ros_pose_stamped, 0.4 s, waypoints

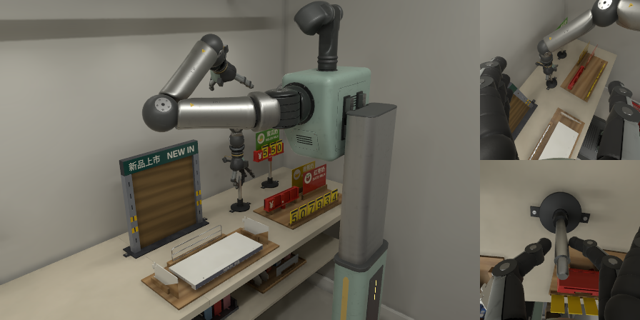R 621 -190 131, -2 -1 -100, 14 -99 1, 22, tips 0 -21 145, 23 99 132, 0 19 146, -23 103 129. L 416 73 681, 37 -77 -52, -92 -40 -6, 126, tips 0 76 145, 23 -74 147, 0 -74 147, -23 -74 147. Base. Camera -582 1177 898, 62 -71 -33, -76 -65 -2
right_pose: {position: {x: 0.6210, y: -0.1902, z: 0.1313}, orientation: {x: 0.997, y: 0.071, z: -0.012, w: 0.005}}
right_gripper: {position: 0.0222}
right_thumb: {thumb_x: 0.0000, thumb_y: -0.0206, thumb_z: 0.1451}
right_index: {index_x: 0.0230, index_y: 0.0994, index_z: 0.1320}
right_middle: {middle_x: 0.0000, middle_y: 0.0193, middle_z: 0.1464}
right_ring: {ring_x: -0.0230, ring_y: 0.1030, ring_z: 0.1287}
left_pose: {position: {x: 0.4159, y: 0.0730, z: 0.6814}, orientation: {x: 0.722, y: -0.489, z: 0.422, w: 0.247}}
left_gripper: {position: 0.1261}
left_thumb: {thumb_x: 0.0000, thumb_y: 0.0758, thumb_z: 0.1449}
left_index: {index_x: 0.0230, index_y: -0.0741, index_z: 0.1465}
left_middle: {middle_x: 0.0000, middle_y: -0.0741, middle_z: 0.1465}
left_ring: {ring_x: -0.0230, ring_y: -0.0741, ring_z: 0.1465}
base: {forward: 0.0000, left: 0.0000, turn_left: 0.000}

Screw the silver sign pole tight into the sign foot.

right_pose: {position: {x: 0.6213, y: -0.1898, z: 0.1319}, orientation: {x: 0.964, y: 0.267, z: -0.013, w: 0.003}}
right_gripper: {position: 0.0135}
right_thumb: {thumb_x: 0.0000, thumb_y: -0.0134, thumb_z: 0.1451}
right_index: {index_x: 0.0230, index_y: 0.1033, index_z: 0.1281}
right_middle: {middle_x: 0.0000, middle_y: 0.0193, middle_z: 0.1463}
right_ring: {ring_x: -0.0230, ring_y: 0.1030, ring_z: 0.1286}
left_pose: {position: {x: 0.4161, y: 0.0732, z: 0.6813}, orientation: {x: 0.722, y: -0.490, z: 0.422, w: 0.246}}
base: {forward: 0.0000, left: 0.0001, turn_left: 0.000}
